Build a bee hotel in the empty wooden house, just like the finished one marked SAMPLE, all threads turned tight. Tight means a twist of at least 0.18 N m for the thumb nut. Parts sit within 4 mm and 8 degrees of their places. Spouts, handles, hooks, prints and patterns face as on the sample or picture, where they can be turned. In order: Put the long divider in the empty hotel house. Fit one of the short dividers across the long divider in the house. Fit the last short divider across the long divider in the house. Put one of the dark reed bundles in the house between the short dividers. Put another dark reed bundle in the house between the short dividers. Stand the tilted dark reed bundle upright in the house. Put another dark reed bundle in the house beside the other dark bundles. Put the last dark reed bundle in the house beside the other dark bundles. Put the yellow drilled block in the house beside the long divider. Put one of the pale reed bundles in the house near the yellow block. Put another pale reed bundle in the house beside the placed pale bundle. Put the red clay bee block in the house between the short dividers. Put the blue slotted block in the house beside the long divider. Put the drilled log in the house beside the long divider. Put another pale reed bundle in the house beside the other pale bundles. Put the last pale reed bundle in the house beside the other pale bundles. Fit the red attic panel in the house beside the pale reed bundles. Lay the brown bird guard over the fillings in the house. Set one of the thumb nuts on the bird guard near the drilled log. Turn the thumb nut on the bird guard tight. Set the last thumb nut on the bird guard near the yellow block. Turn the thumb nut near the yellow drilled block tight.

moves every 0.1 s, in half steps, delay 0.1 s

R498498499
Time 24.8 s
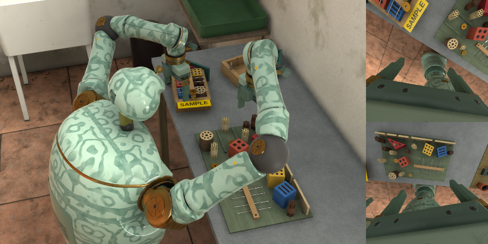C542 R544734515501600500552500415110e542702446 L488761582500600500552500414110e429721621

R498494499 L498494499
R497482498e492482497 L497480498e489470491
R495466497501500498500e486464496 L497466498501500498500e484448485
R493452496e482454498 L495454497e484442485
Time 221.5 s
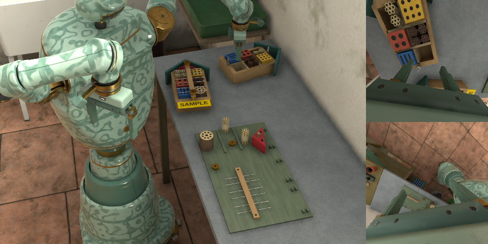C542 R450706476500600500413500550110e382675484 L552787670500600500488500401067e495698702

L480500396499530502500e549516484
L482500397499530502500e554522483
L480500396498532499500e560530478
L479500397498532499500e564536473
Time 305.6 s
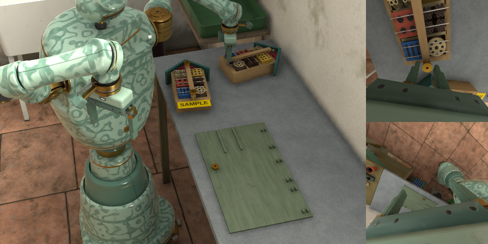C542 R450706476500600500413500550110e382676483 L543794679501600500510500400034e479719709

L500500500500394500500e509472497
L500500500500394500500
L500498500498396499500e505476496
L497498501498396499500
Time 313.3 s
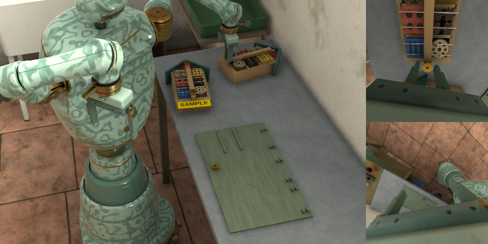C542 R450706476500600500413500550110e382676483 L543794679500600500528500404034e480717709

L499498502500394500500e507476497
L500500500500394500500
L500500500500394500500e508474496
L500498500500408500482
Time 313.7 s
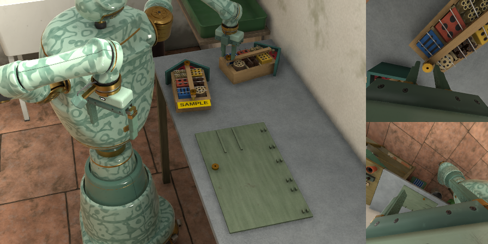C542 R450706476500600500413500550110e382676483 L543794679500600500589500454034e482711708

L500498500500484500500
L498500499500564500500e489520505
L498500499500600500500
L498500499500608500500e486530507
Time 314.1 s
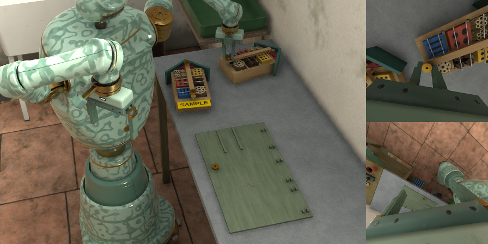C542 R450706476500600500413500550110e382676483 L543794679500600500595500467024e482710708

L497500501500608500500
L497500501500600500500e491528503
L497500501500576500500
L498500499500550500500
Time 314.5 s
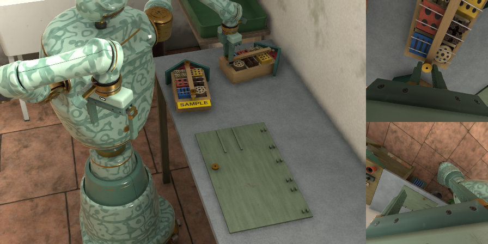C542 R450706476500600500413500550110e382676483 L543794679501600500542500409024e480716709

L497500501500538500500e497512501
L499500502500536500500
L499500502500534500500
L499500502500540500500e497514501
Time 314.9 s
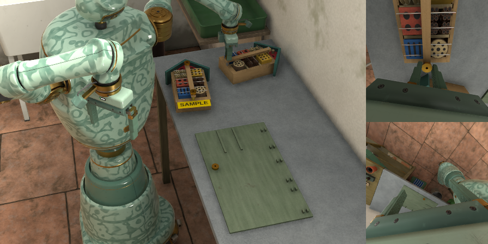C542 R450706476500600500413500550110e382676483 L543794679501600500510500400024e479718709

L499500502500564500500
L499500502500590500500e494526501
L499500502500604500500e496534499
L500500500500606500500e496530499
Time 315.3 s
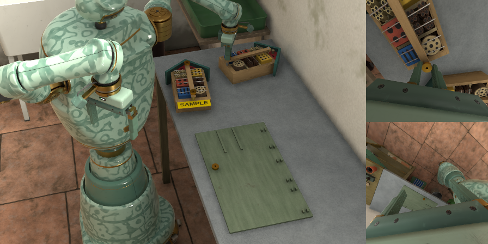C542 R450706476500600500413500550110e382676483 L543794679501600500462500407024e478722709

L500500500500606500500e497532498
L500500500500606500500
L500500500500608500500e497528498
L502500501502602501500e497534498
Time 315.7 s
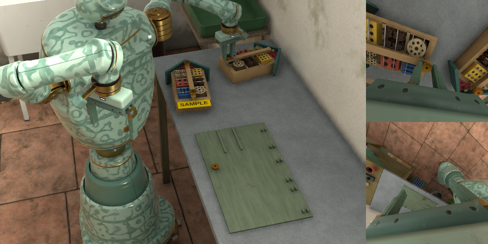C542 R449706476500600500413500550110e382676483 L542794679501600500407501464024e476729709

L502500501500576500500
L502500501500550500500
L500500500500538500500
L503500499500534500500e501512498
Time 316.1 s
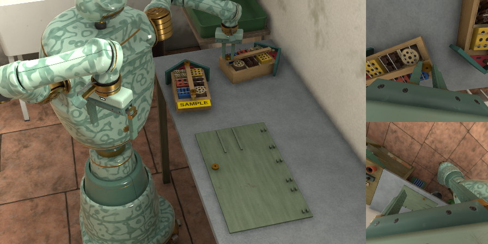C542 R449706476500600500413500550110e382676483 L542794679501600500403501522024e476734709

L503500499500534500500
L500500500500540500500
L500500500500564500500e496524495
L500500500500592500500
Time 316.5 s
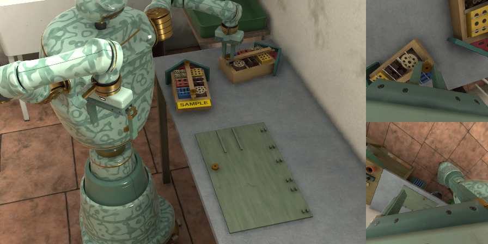C542 R449706476500600500413500550110e382676483 L542794679501600500413501549024e475736708

L501500498500604500500e503532492
L501500498500602500500
L501500498501576498500e500526493
L500500500501550498500
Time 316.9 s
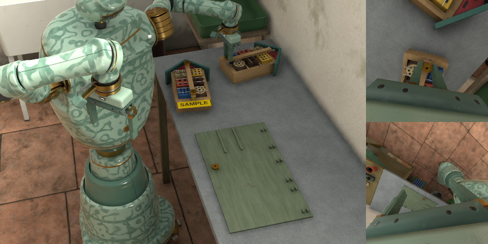C542 R450706476500600500413500550110e382676483 L542794679500600500468501595024e475742707

L500500500500538500500
L500500500500534500500
L500500500501534498500e502516494
L501500498501540498500
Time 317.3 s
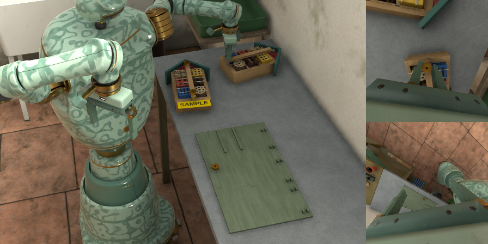C542 R449706476500600500413500550110e382676483 L542794679500600500501500600024e475745706

L501500498500566500500e500524493
L501502498500592500500
L501502498501604498500e502534487
L501502498501598498500e500536486
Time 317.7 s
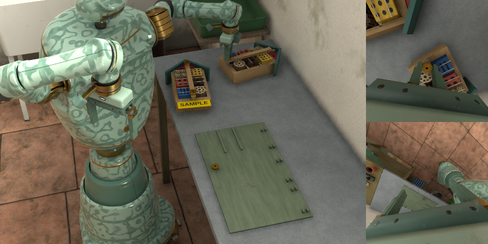C542 R450706476500600500413500550110e382676483 L543794679500600500548500588024e475750705

L501502498500560500500
L500502500500522500500
hold
hold
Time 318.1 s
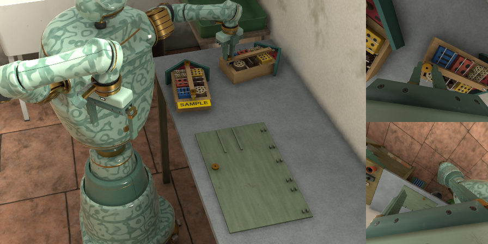C542 R449706476500600500413500550110e382676483 L543794679500600500583500556024e475754703

L500500500500500500500
hold
hold
hold
L500500500500500500500
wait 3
L500500500500492500510
L500500500500452500500
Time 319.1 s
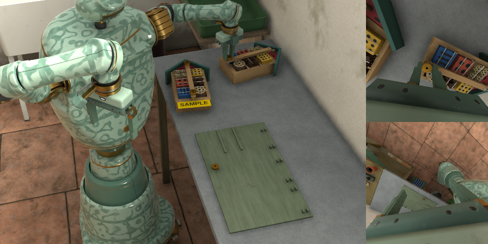C542 R449706476500600500413500550110e382676483 L543794679500600500583500555024e475754703

L500500500501412498500e495474511
L500500500501396498500e498472511
L500500500498394499500e498470511
L500500500498394499500e498468511
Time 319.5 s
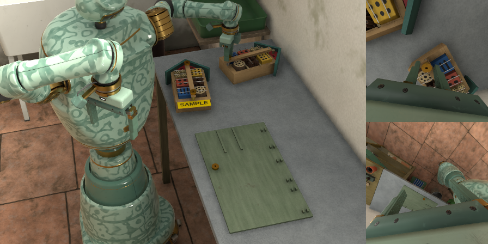C542 R450706476500600500413500550110e382676483 L543794679501600500533500594034e475749705

L500498500500394500500e498468511
L497498501500394500500
L497500501500392500500e500470507
L500500500500392500500
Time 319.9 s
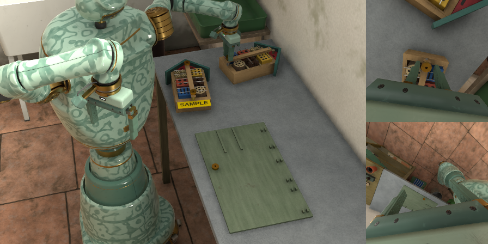C542 R450706476500600500413500550110e382676483 L542794679501600500454500589034e475741707

L500498500500394500500e503466507
L500498500500394500500e501470506
L500500500500394500500e501470506
L499500502500394500500e502472504
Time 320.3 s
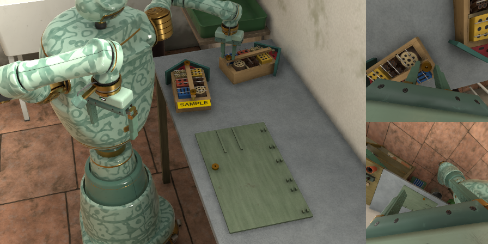C542 R450706476500600500413500550110e382676483 L543794679501600500404501527034e476734709

L499500502500394500500
L500498500500392500500e506472502
L500498500500392500500
L500498500498394499500e504472501
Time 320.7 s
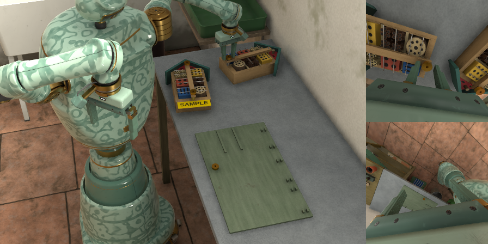C542 R450706476500600500413500550110e382676483 L543794679500600500415501448034e477727709

L499500502498394499500e506478499
L499500502500394500500
L500498500500394500500e508472498
L501498498500394500500
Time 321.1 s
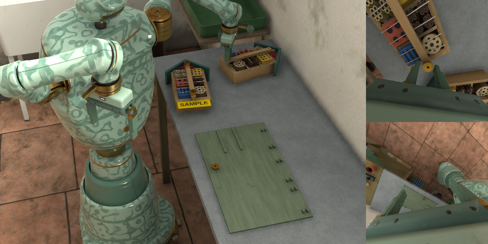C542 R449706476500600500413500550110e382676483 L543794679500600500479500402034e479721709

L498500499500394500500e506474499
L497500501500392500500
L499498502498392499500e505476496
L500498500498394499500
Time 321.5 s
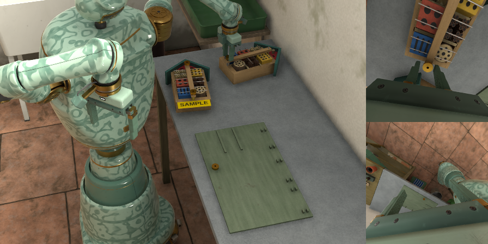C542 R450706476500600500413500550110e382676483 L543794679500600500557500418034e481714708

L500500500500394500500e508476496
L499500502500394500500
L499498502500408500481e508478496
L500498500500484500500
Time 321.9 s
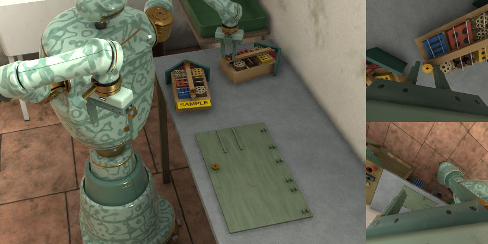C542 R450706476500600500413500550110e382676483 L543794679500600500599500483033e482708707

L500500500500564500500e492520504
L500500500500600500500
L500500500500608500500e488530507
L498500499500608500500
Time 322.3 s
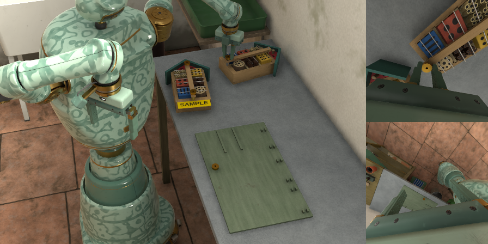C542 R450706476500600500413500550110e382676483 L543794679500600500581500442024e482710708

L498500499500606500500e489530505
L497500501500606500500
L497500501500606500500e488530504
L497500501500606500500
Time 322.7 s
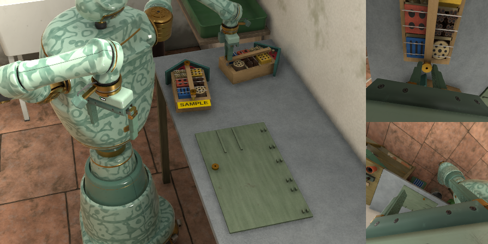C542 R450706476500600500413500550110e382676483 L543794679501600500514500401024e480716709

L499500502500606500500e492530502
L499500502500606500500e493536500
L500500500500608500500
L500500500500608500500e496528499
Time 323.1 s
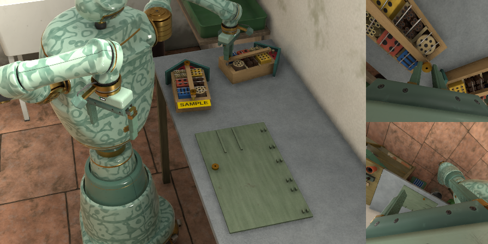C542 R449706476500600500413500550110e382676483 L542794679501600500438500422024e478723709

L500500500500606500500
L502500501500606500500e497532498
L502502501500606500500
L502502501500606500500e498532496
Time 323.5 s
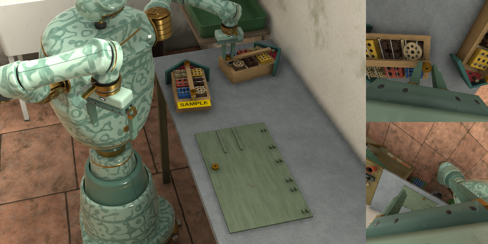C542 R449706476500600500413500550110e382676483 L542794679501600500400500492024e476730709

L502502501500606500500e495532497
L503502499500606500500e498534496
L503502499500606500500e499532494
L503502499500608500500e497536493
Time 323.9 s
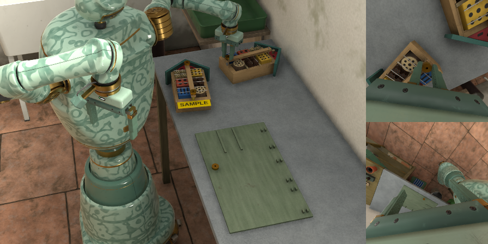C542 R449706476500600500413500550110e382676483 L542794679500600500425501567024e475736708

L503502499500602500500
L503502499500576500500e502524494
L503502499501550498500
L503502499501538498500
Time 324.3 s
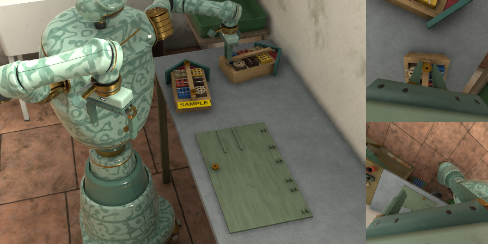C542 R449706476500600500413500550110e382676483 L542794679500600500482500598024e475742707

L503502499500534500500
L503502499500534500500e501516496
L501502498500540500500
L501502498500564500500e500524493
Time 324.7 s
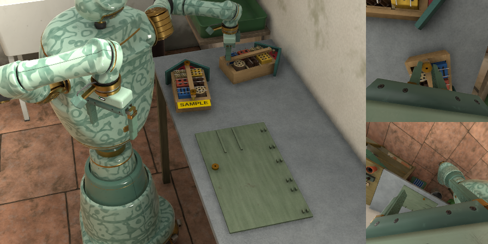C542 R449706476500600500413500550110e382676483 L542794679500600500510500600024e475745706

L501502498500592500500
L501502498500604500500e501534488
L501502498500598500500
L501502498500562500500e499526490
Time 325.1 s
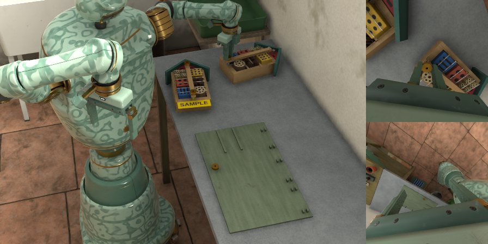C542 R450706476500600500413500550110e382676483 L543794680500600500570500571024e475750704

hold
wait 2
L500500500500500500500
hold
hold
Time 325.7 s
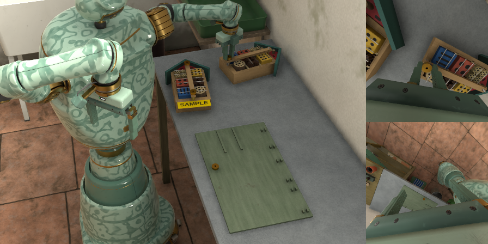C542 R450706476500600500413500550110e382676483 L543794680500600500582500557024e475753703

hold
L501500498500454500510e498488506
L499502497498408499500
L500502500500394500500e497468512
L499498502501394498500
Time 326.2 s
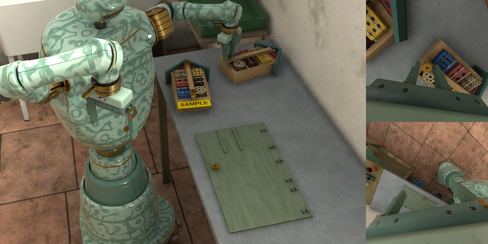C542 R450706476500600500413500550110e382676483 L543794679500600499558500581034e475750704

L500498500501394498500e501468510
L500498500500394500500
L500500500500394500500e502470508
L499500502500394500500
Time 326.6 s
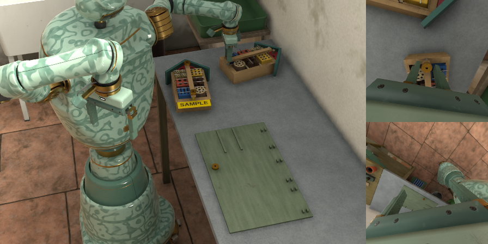C542 R449706476500600500413500550110e382676483 L543794679501600500481500598034e475742707

L500498500498394499500e500470507
L500498500500392500500e501474506
L500500500500392500500
L499500502500394500500e505470503
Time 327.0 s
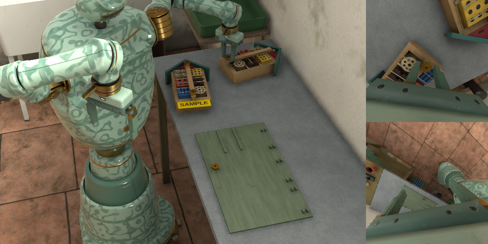C542 R449706476500600500413500550110e382676483 L543794679501600500416501554034e476736708

L499498502500394500500
L498498499500394500500e502470504
L498500499500394500500e503476502
L500500500500394500500
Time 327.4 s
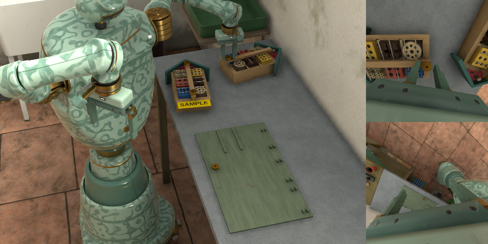C542 R450706476500600500413500550110e382676483 L543794679501600500403501475034e477729709

L502498501500394500500e503472502
L500498500498394499500
L499500502498394499500e506474499
L499500502500394500500e506476499
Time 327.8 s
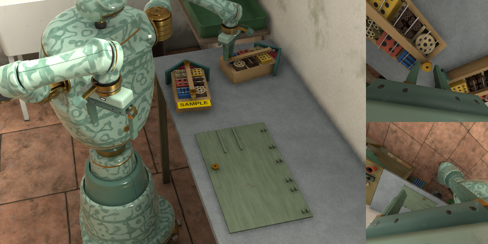C542 R450706476500600500413500550110e382676483 L543794679501600500451500413034e478722709

L500500500500394500500e508476498
L500498500500394500500e506474499
L500498500500394500500
L499500502500394500500e507472497
